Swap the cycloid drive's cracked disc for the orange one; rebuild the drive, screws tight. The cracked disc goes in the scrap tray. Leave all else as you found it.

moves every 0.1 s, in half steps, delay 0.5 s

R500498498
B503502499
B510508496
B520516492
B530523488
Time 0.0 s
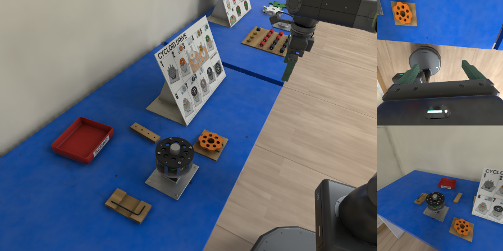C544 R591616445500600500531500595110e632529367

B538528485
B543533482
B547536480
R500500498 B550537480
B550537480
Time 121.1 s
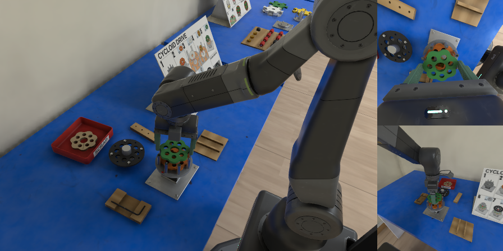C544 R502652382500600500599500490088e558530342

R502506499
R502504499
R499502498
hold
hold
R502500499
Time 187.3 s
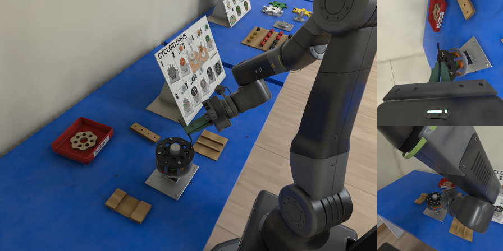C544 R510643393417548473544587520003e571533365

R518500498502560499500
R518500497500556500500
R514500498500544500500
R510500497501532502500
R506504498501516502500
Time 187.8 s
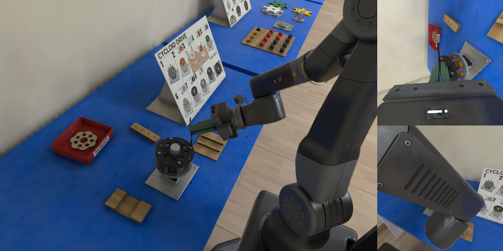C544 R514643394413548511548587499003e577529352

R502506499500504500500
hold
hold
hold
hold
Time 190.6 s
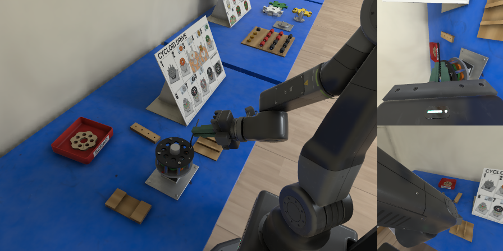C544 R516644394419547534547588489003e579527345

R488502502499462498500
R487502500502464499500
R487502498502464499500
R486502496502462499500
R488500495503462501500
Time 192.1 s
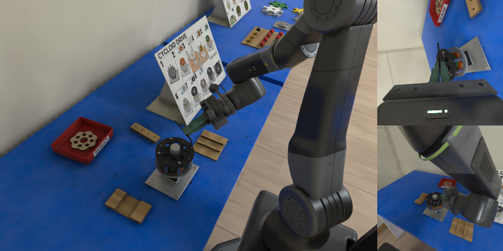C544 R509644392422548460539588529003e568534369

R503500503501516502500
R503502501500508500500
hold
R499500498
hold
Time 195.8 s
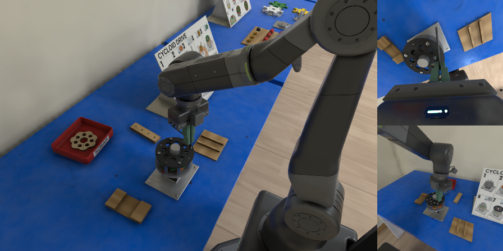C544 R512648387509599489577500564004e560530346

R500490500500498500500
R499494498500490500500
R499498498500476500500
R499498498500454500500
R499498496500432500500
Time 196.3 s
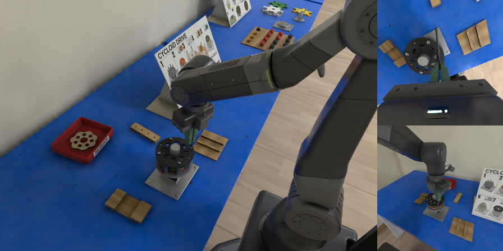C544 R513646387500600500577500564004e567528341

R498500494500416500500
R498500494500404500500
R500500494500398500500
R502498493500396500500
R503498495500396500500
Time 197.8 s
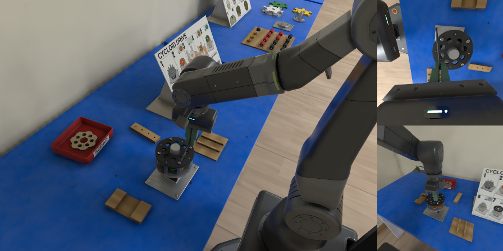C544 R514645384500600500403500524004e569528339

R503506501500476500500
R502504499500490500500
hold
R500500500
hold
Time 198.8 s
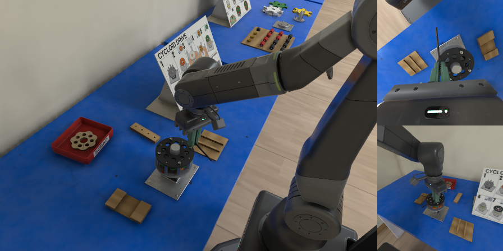C544 R515646384500600500419500441004e570528339

R499502498500510500500
R499502496500518500500
R503502497500504500500
R506502498500488500500
R504502501500498500500
R501502504500512500500
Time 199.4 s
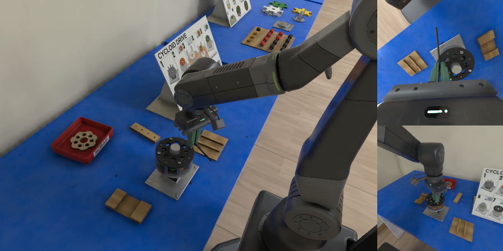C544 R515647384500600500419500441004e569528339

R499502504499502498500
R497502503502488499500
R496502501502498499500
R496502499501512502500
R497502499501500502500
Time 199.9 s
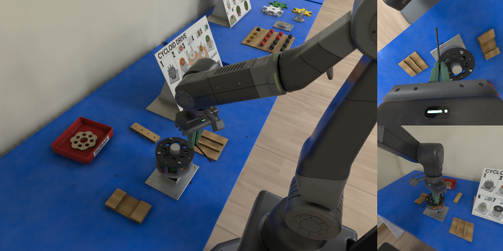C544 R515647384499600500417500444004e569528339

R502502499501482502500
R503504501500474500500
R503502501500472500500
R503500501500472500500
R501500502500476500500
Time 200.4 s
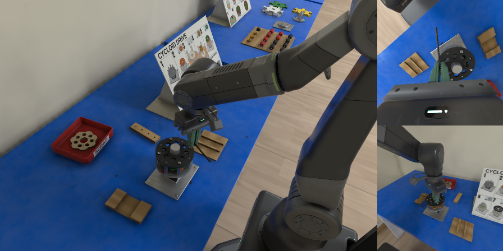C544 R515647384500600500416500447004e569528340

R500500500500496500500
R498500501500516500500
R498502501500520500500
R498502501503514501500
R500502500503508501500
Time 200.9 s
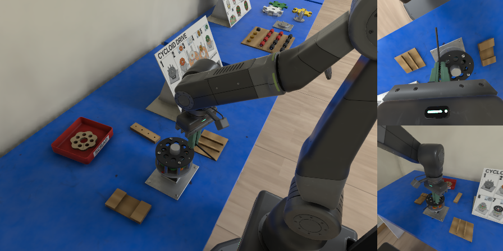C544 R515647384500600500430500429004e569528340

hold
hold
R500502500500500500515
hold
hold
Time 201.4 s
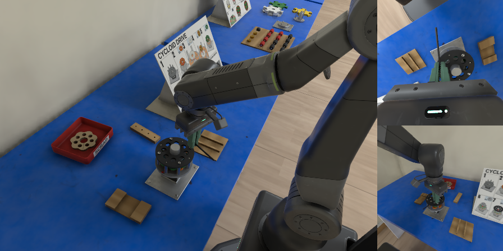C544 R515647384500600500425500434004e569528340

hold
hold
hold
hold
R506498494503500503500
R516496483506500506500
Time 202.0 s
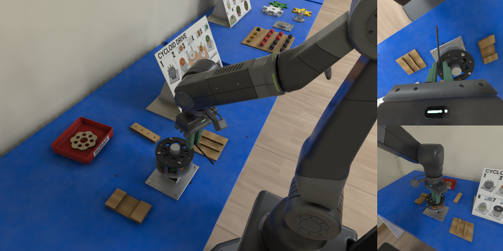C544 R515648384500600500424500435019e569528340

R530494463506500505500
R543496449
R543500449497500499500
R538502455494500495500
R525508471494500495500
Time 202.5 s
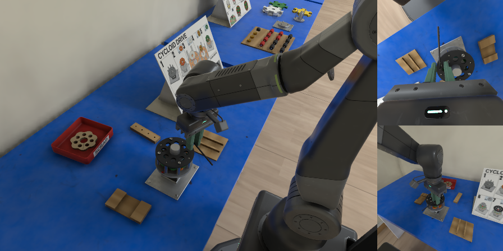C544 R516648383498600502424500435019e570528339

R513514488
R503512495497500499500
hold
hold
R500500500500500500482
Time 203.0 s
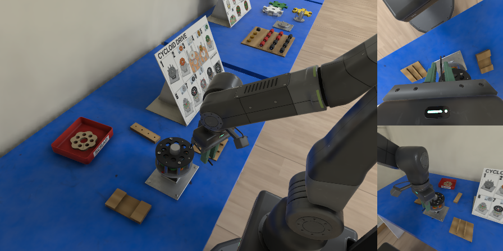C544 R526648371499600501424500435019e583526332

hold
hold
hold
hold
hold
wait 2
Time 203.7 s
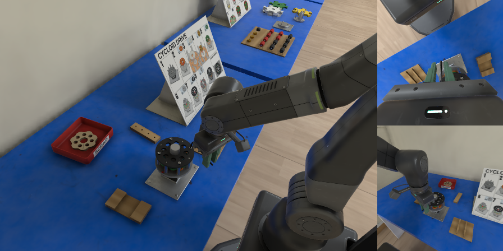C544 R527649370500600500424500435019e582527333

R501494502494500494500
R499488503486500490500
R499488503486500488500
R498488501488502487500
R493492498491510492500
R487498492497522499500
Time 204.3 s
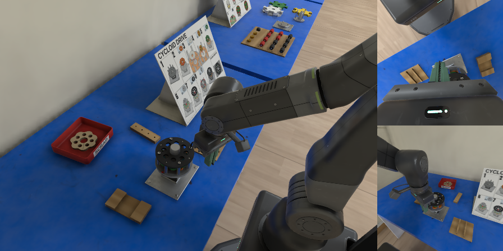C544 R527649370500600500424500435003e582527333

R477500486500540500500
R465500482500558500500
R455500485501568502500
R451500490501572502500
R449500497499574503500
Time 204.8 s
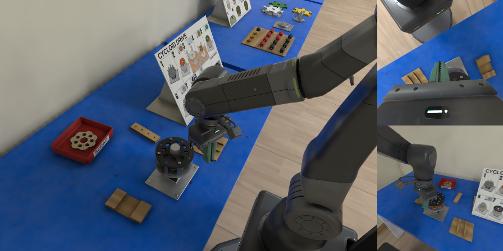C544 R526647370509599488420500439003e576527335

R449500503501574502500
R449500512501574502500
R451500517501574502500
R454500527501574502500
R458500532501574502500
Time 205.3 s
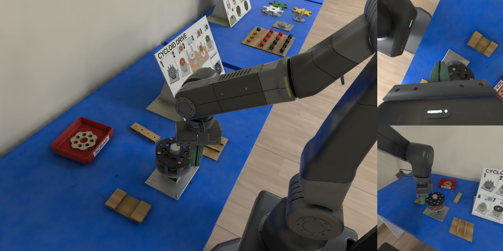C544 R515647366502599485400501495003e573527336

R464500539503574501500
R468502544503574501500
R476500550503574501500
R483500552503574501500
R490502555502574499500
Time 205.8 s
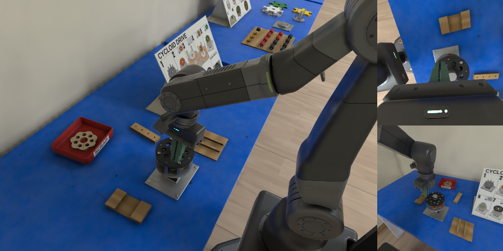C544 R502646370491599487421501562003e567528338

R497502558502576499500
R505500557502576499500
R513500557503574501500
R523502554502574499500
R531502551502576499500
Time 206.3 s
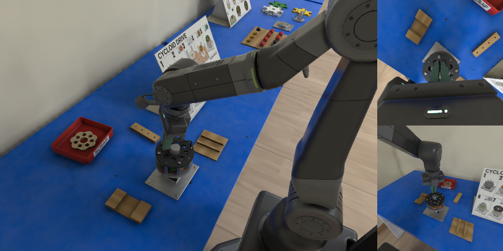C544 R495646381485599496480501598003e562529341

R538500547502576499500
R544500541503576497500
R551500535503576497500
R557502528501576497500
R560502519501578497500
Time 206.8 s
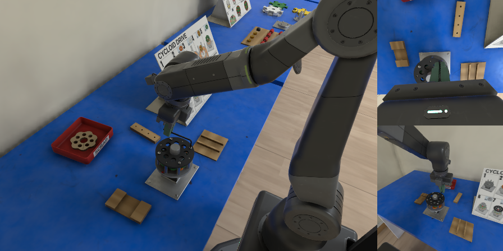C544 R497646395486599506549501587003e560530344

R562500512501578497500
R565502501499576496500
R565502492499576496500
R562502485499574496500
R556502478499566496500
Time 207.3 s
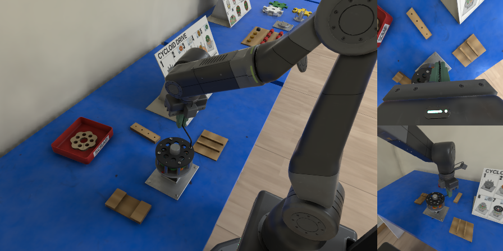C544 R507646404494599514594501534003e562530346

R546502479497550497500
R534502481496532495500
R522500485496518495500
R517500488
hold
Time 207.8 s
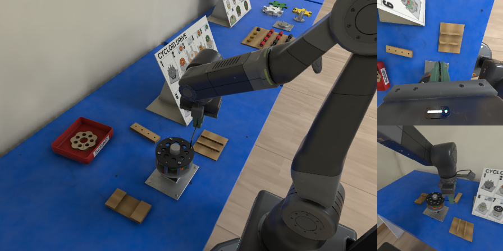C544 R520646404503599515594502466003e566529344

hold
R522502483497516497500
R529502478497528497500
R525502480497522497500
hold
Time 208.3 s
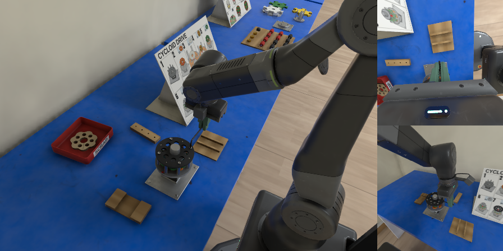C544 R524646402506599514586502448003e568528343

hold
hold
R519502481496518495500
R524502476497530497500
R522502476497522497500
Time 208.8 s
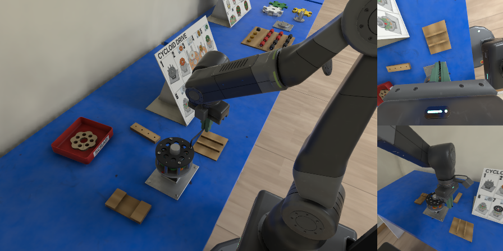C544 R526646401507599513578502438003e569528342

hold
hold
hold
R516502478495516497500
R523502472495528497500
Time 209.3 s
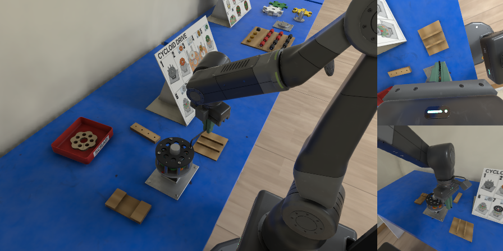C544 R528646399509599512570502429003e570528341

R519502475497522499500
hold
R512502484495504497500
hold
hold
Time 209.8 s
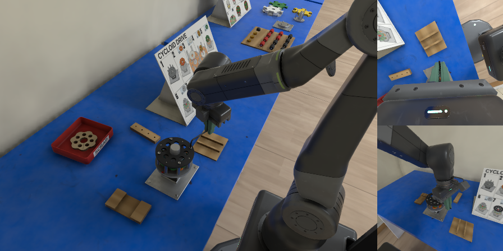C544 R529646398510599511564502424003e570528341

hold
R514502477497516497500
R518502469497528497500
R514502472495522497500
R510502480
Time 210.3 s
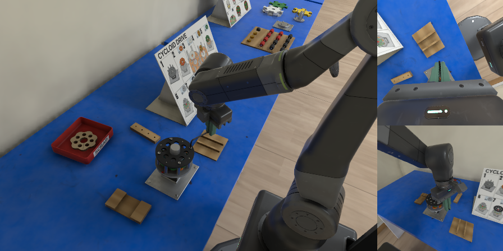C544 R530646397511599511559502420003e571528340

hold
hold
R511502476496516499500
R513500469497528499500
R512502471496522499500
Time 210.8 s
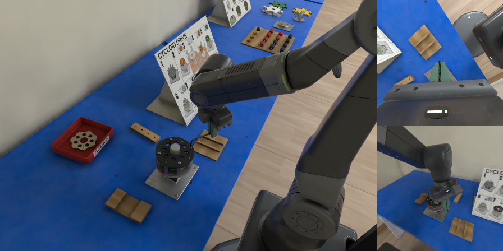C544 R531646395512599509549502413003e572527340

hold
hold
R509502474495516497500
R510502465495528497500
R509502470496522499500
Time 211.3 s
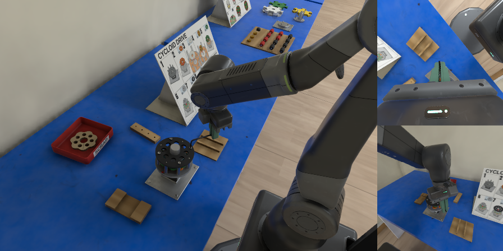C544 R532646393513599508539502408003e573527339

hold
hold
hold
R506502473496516499500
R506502465496528499500
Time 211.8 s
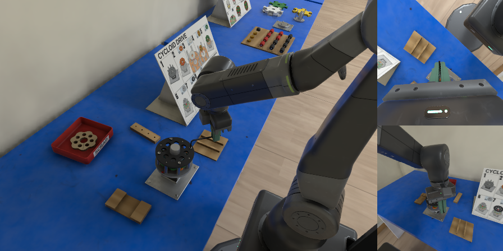C544 R533646391514599506527502404003e573527338

R505502469496522499500
hold
R504502474
hold
R505502477492504500514
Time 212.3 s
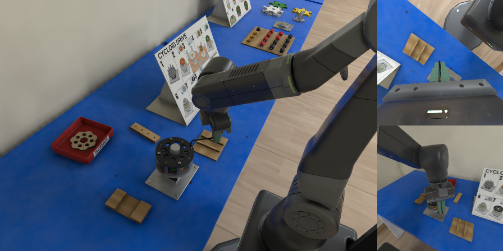C544 R533646390514599505519503402004e574527338

R505502482492498500500
R503502489492490500500
R500502500494482500500
R499502509496474499500
R498502520496476499500
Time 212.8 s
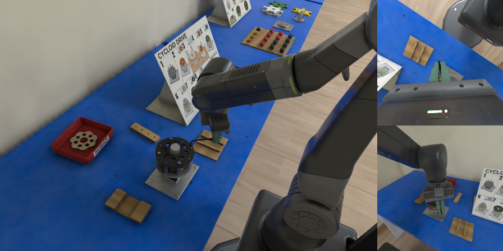C544 R533646389515599506514504401004e575527338

R497500516498484501500
R491500505497490505500
R484500495497496509500
R469500487493500519500
R454500481489500526500
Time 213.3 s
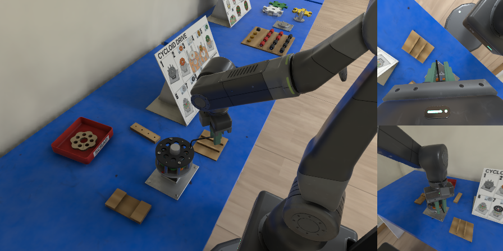C544 R532646390514599506531501405018e573527338

R447502479490500528500
R448502481491500526500
R460502485493500517500
R476502491495500510500
R488502495
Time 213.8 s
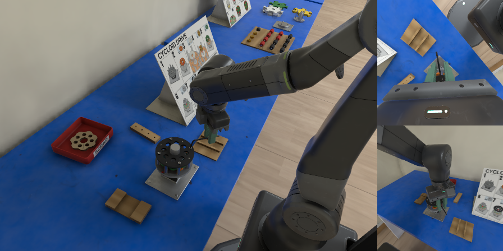C544 R527647390503600501536500407018e573527339

hold
hold
R502498499500500500482
hold
hold
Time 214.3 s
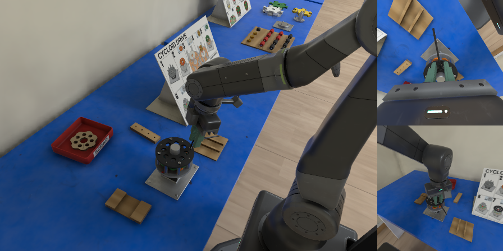C544 R516648386486599495536500407018e572527340

hold
hold
hold
R497498499506498486500
R495496497513494473500
R495494497509496481500
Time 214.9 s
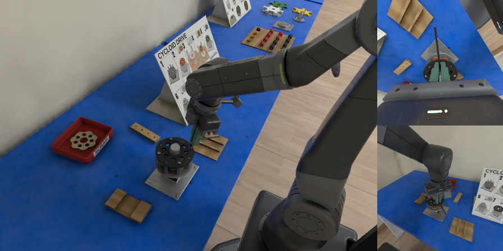C544 R516647386486599495536500407004e572527340

R499492498
R500490500498500501500
R500490500500498500500
R500492500500492500500
R498494501500480500500
R495498504500460500500
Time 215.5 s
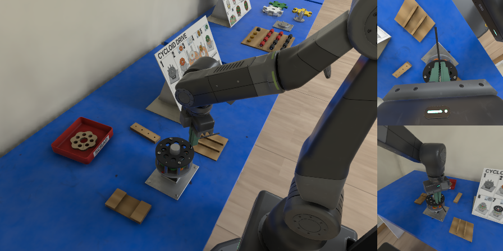C544 R516647386500600501539500408004e569528340

R492500507500438500500
R488500508500418500500
R484498509500404500500
R482498510500398500500
R482500508500396500500
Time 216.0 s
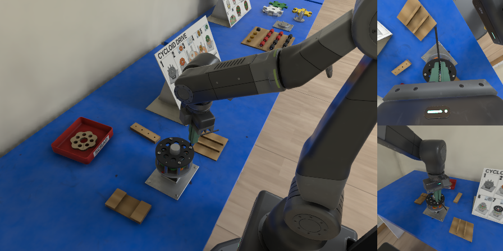C544 R515645386500600500546500411004e570528339

R483500507500396500500
R483498505500396500500
R483500505500396500500
R484500503500396500500
R484500503500396500500
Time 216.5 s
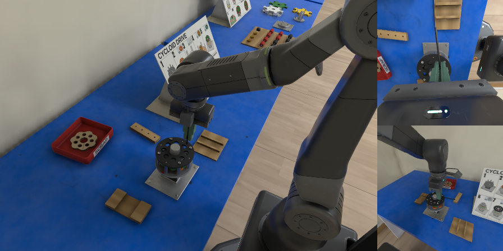C544 R511644388500600500596500471004e566528341

R486498502500396500500
R485498500500396500500
R485500500500396500500
R488500502500396500500
R490498501501396502500
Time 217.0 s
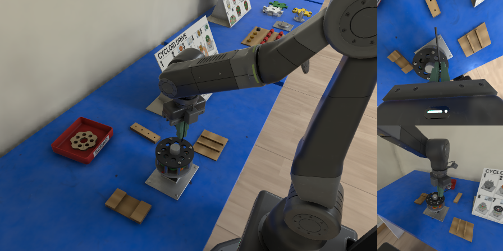C544 R506645390500600500576500565004e562529343

R490498501501396502500
R492500502500398500500
R492500502500400500500
R494498502500402500500
R494498502500418500500
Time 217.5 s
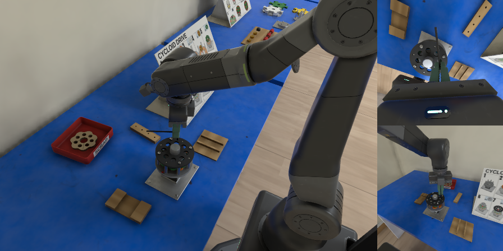C544 R502645391500600500487500599004e559530344

R497500503501440502500
R499506503501464502500
R500508500500482500500
R500506500
hold
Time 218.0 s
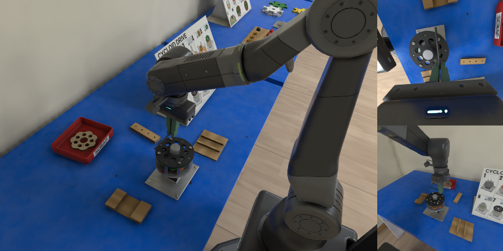C544 R500645391500600500411500545004e557531345

hold
hold
hold
hold
R504498499
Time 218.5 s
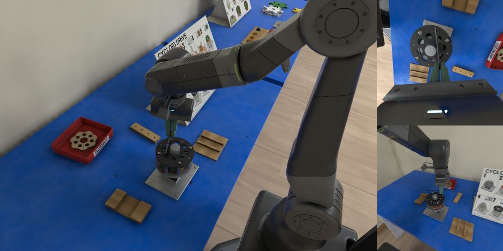C544 R499646392500600500401500514004e556531346

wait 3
R500500500
R499502498
R501504497
hold
R500500500500510500500
R499500498500518500500
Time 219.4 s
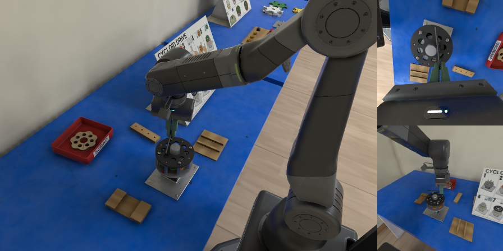C544 R499646392500600500401500514004e556531346

R503500497500504500500
R506500498500488500500
R506500500500498500500
R503500503500512500500
R501500504499502498500
